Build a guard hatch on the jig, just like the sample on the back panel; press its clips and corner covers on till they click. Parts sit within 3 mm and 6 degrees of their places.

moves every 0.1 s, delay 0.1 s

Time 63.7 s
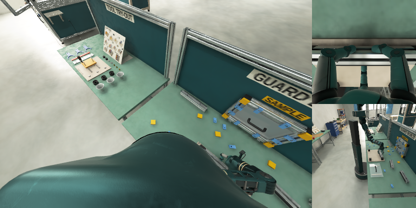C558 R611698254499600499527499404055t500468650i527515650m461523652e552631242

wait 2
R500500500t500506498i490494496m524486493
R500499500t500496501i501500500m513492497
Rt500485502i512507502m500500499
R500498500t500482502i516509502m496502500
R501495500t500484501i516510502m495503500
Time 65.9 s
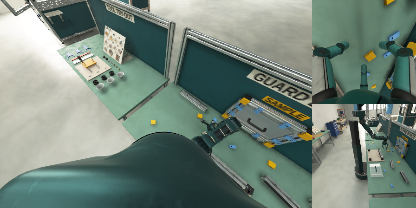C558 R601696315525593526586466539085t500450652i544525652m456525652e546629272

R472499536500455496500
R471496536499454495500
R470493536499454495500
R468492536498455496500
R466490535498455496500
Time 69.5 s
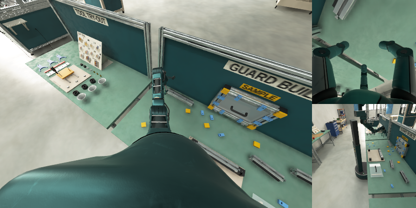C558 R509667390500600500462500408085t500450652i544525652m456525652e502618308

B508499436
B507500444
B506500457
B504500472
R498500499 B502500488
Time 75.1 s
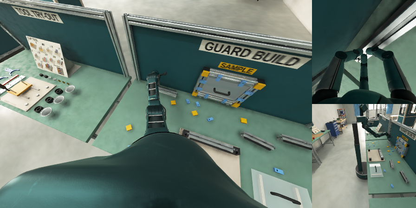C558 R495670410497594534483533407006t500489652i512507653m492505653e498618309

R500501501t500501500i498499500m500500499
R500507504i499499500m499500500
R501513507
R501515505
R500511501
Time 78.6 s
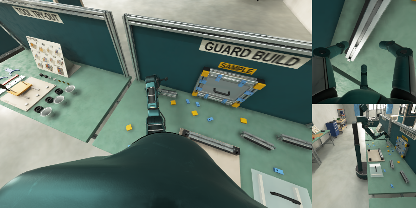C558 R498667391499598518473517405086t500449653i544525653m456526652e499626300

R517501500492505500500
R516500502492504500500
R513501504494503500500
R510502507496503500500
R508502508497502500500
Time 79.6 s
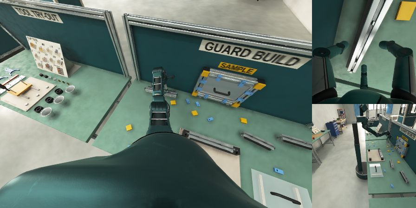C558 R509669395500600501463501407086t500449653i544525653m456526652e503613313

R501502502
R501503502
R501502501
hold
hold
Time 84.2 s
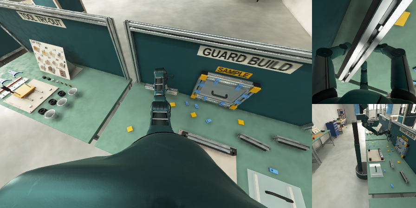C558 R509670395500600500475500403057t500456652i529517651m471517651e504614312

R500477499i497486497m503486497e500478500
R500478500i497486497m503486497e500478500
R500484499i497486497m503486497e500480500
Ri497486497m503486497
Ri497486497m503486497
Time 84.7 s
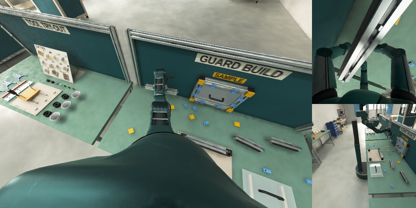C558 R509672395500600500475500403057t500456652i529517651m471517651e504614312

R500499500i497486497m503486497
Ri497486497m503486497
Ri497486497m503486497
Ri497486497m503486497 B499500499
Ri497486497m503486497 B493500496
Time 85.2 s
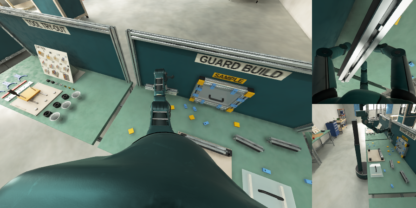C558 R509672395500600500475500403057t500456652i529517651m471517651e504614312

Ri497486497m503486497 B483500489
Ri497486497m503486497 B472500482
Ri497486497m503486497 B461501475
R501495495i497486497m503486497 B452501469
Rt500522494i497486497m503486497 B444502465
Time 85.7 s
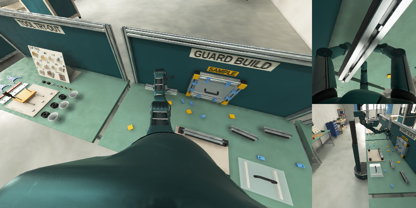C558 R509673395500600500475499403057t500456652i529517651m471517651e504614311

Ri497486497m503486497 B438502462
Ri497486497m503486497 B434502460
R499497499i497486497m503486497 B433503458
Ri497486497m503486497 B433503457
Ri497486497m503486497 B435502460
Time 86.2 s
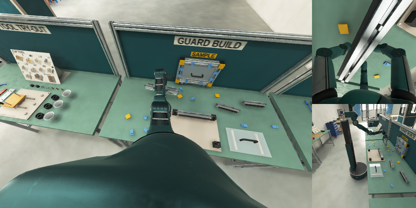C558 R510672395500600500475500403057t500456652i529517651m471517651e503614315

Ri497486497m503486497 B440502465
Ri497486497m503486497 B447502466
Ri497486497m503486497 B455502471
Ri497486497m503486497 B463501478
R499500502i497486497m502486497 B474501486
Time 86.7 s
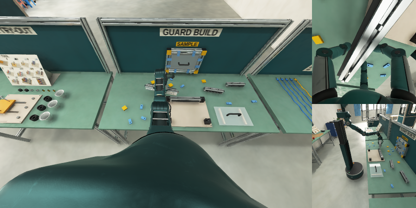C558 R510672395500600500475500403057t500456652i529517651m471517651e504614313

R498500502i497486497m502486497 B486500492
Ri497486497m503486497 B496500495
Ri497486497m503486497 B500500490
Ri497486497m503486497 B501500479
R502498500i497486497m503486497 B500500467
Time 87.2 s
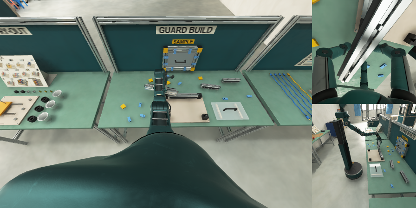C558 R509673395500600500475500403057t500456652i529517651m471517650e504614311

Rt500522493i497486497m502486497 B500500456
R503496497i497486497m502486497 B500500446
Ri497486497m502486497 B500500438
Ri497486497m503486498 B500500432
Ri497486497m503486498 B500500427
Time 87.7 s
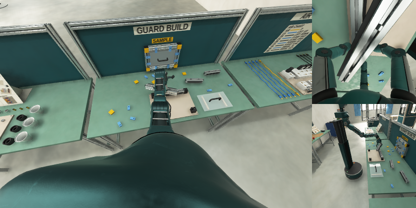C558 R510672395500600500475500403058t500456652i529517651m471517650e504614312

Ri497486497m503486498 B501500422
R501498498i497486497m503486497 B501500420
Ri497486497m503486497 B500500420
R501498499i497486497m503486497 B500500422
Ri497486497m503486497 B500500425
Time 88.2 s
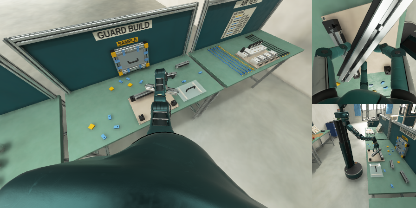C558 R510672395499600500475500403058t500456652i529517651m471517651e504614312

Ri497486497m503486497 B500500429
Ri497486497m503486497 B500500435
Ri497486497m503486497 B500500444
R499498499i497486497m503486497 B500500453
R498498499i497486497m503486497 B500500463
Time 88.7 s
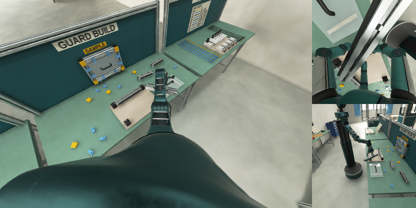C558 R510672395499600500475500403057t500456652i529517651m471517651e504614312

Ri497486497m503486497 B500500474
R498498500i497486497m503486497 B500500486
R498498500i497486497m503486497 B502500495
Ri497486497m503486497 B508500497
Ri497486497m503486497 B518500494
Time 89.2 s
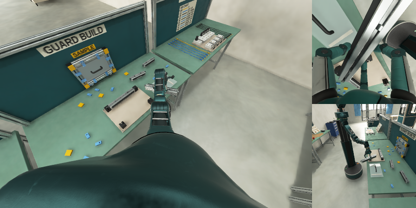C558 R509672395500600500475500403057t500456652i529517651m471517651e504614313

Ri497486497m503486497 B528500490
Ri497486497m503486497 B537500486
Ri497486497m503486497 B545500481
Ri497486497m503486497 B553499478
Ri497486497m503486497 B559499476
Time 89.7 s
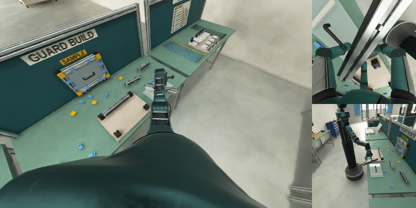C558 R509672395500600500475500403057t500456652i529517651m471517651e503614309

Ri497486497m503486497 B564499476
Ri497486497m503486497 B567499474
R501499501i497486497m503486497 B569498472
Ri497486497m503486497 B569498473
Ri497486497m503486497 B568498475
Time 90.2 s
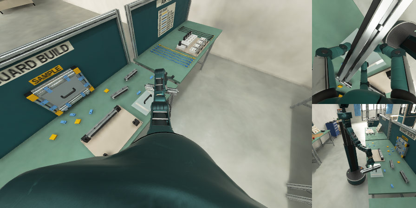C558 R510672395500600500475500403057t500456652i529517651m471517651e504614311

Ri497486497m503486497 B566499476
Ri497486497m503486497 B563499477
Ri497486497m503486497 B557499478
Ri497486497m503486497 B550499480
Ri497486497m503486497 B542499484
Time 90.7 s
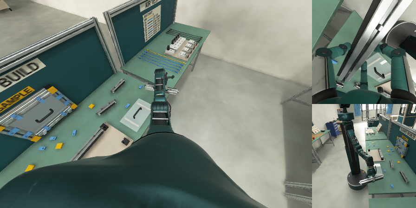C558 R510673395500600500475499403057t500456652i529517651m471517651e504614311

R499496497i497486497m503486497 B534499487
Ri497486497m503486497 B524499491
Ri497486497m503486497 B514500496
Ri497486497m503486497
Ri497486497m503486497
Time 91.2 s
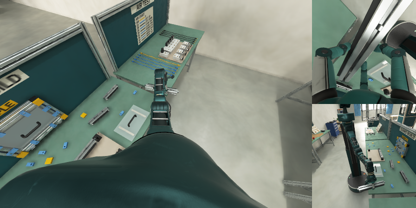C558 R509673395499600500475499403057t500456652i529517651m471517651e503614311

Ri497486497m503486497
Ri497486497m503486497
Ri497486497m503486497
Ri497486497m503486497
Ri497486497m503486497
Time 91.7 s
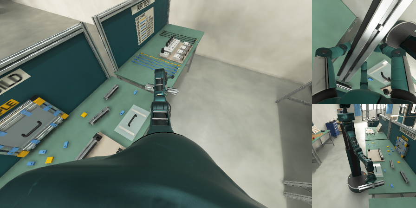C558 R509672395500600500475500403057t500456652i529517651m471517651e504614312

Ri497486497m503486497
Ri497486497m503486497
Ri497486497m503486497
Ri497486497m503486497 B501500502
Ri497486497m503486497 B508500511
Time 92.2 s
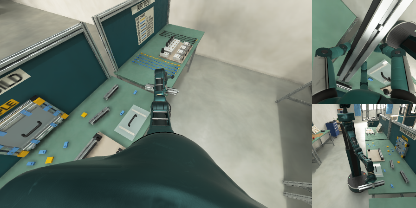C558 R509672395500600500475500403057t500456652i529517651m471517651e504614312

Ri497486497m503486497 B519500526
R498500502i497486497m503486497 B530501542
Ri497486497m503486497 B539502555
Ri497486497m503486497 B546503564
R499500502i497486497m503486497 B550503569
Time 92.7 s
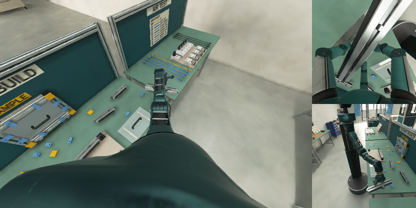C558 R509672395499600500475500403058t500456652i529517651m471517651e503614312

R498498500i497486497m503486497 B551503570
Ri497486497m503486497 B549503568
Ri497486497m503486497 B544503562
Ri497486497m503486497 B537502551
R500497498i497486497m503486497 B527501537
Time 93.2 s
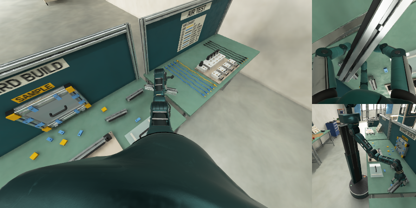C558 R509673395500600500475499403057t500456652i529517651m471517651e503614311

R502496497i497486497m503486497 B516501521
Ri497486497m503486497 B507500511
R502495495i497486497m503486497 B507501515
Ri497486497m503486497 B513501533
R498499501i497486497m502486497 B521501549
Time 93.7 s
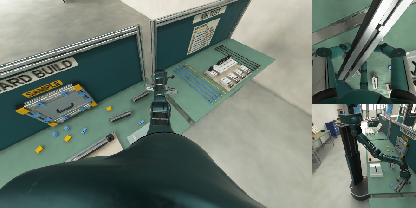C558 R509671396499600500475500403057t500456652i529517651m471517651e503614314

R497502505i497486497m503486497 B526502558
Ri497486497m503486497 B527502560
Ri497486497m503486497 B524502553
Ri497486497m502486497 B518501539
Ri497486497m502486497 B510501522
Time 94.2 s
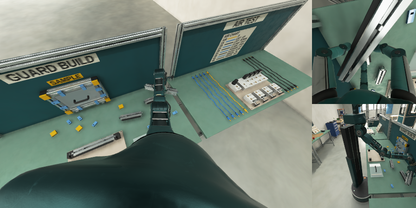C558 R509673394500600499475499403058t500456652i529517651m471517650e504614310

R502495495i497486497m503486497
R503497497i497486497m503486498
R502498499i497486497m503486498
Ri497486497m503486497
Ri497486497m503486497
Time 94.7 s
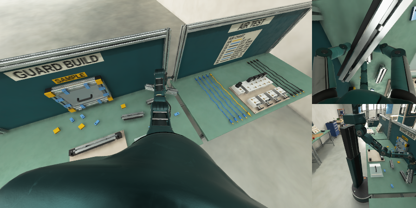C558 R509672395500600500475500403058t500456652i529517651m471517651e503614312

Ri497486497m503486497
Ri497486497m503486497
Ri497486497m503486497
Ri497486497m503486497
Ri497486497m503486497
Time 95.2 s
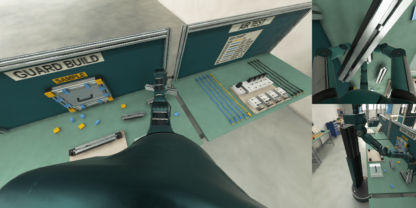C558 R509672395500600500475500403057t500456652i529517651m471517651e504614312

R497498497i497486497m503486497
R492498493500499500500i497486497m503486497
R482498482500497500500i497486497m502486497
R470497470500496500500i497486497m503486497
R460498458500495500500i497486497m502486497
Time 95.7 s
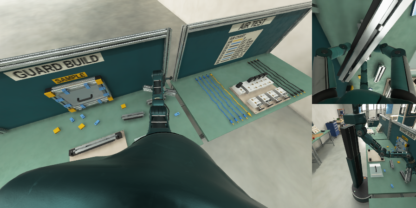C558 R502672388499600500478500402058t500456652i529517651m471517651e500622304

R455497452500494500500i497486497m503486497
R454498449500494500500i497486497m503486497
R454498448500494500500i497486497m503486497
R456499446499493500500i497486497m503486497
R457499445499493500500i497486497m503486497
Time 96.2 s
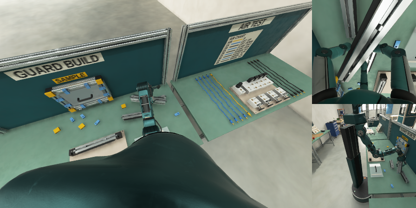C558 R481671364500600501488501401058t500456652i529517651m471517650e494635287

R458499445499494500500i497486497m503486497
R459499444499494500500i497486497m503486497
R460499443499493500500i497486497m503486497
R461499442499493500500i497486497m503486497
R462499441500494500500i497486497m502486497
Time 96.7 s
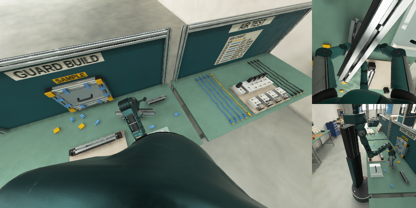C558 R457671331500600500502500400058t500456652i529517651m471517650e490643264

R464499441500494500500i497486497m502486497
R465500440499493500500i497486497m502486497
R466500439499493500500i497486497m503486498
R467501439499494501500i497486497m503486498
R468501439499494501500i497486497m503486498
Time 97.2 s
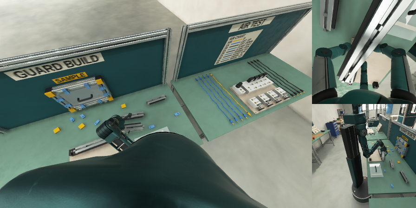C558 R438672299500600501514501401058t500456652i529517651m471517651e491645251

R469501438499493500500i497486497m503486497
R470502437499493500500i497486497m503486497
R471503436499493500500i497486497m503486497
R472505436499493500500i497486497m503486497
R473507436499493500500i497486497m503486497
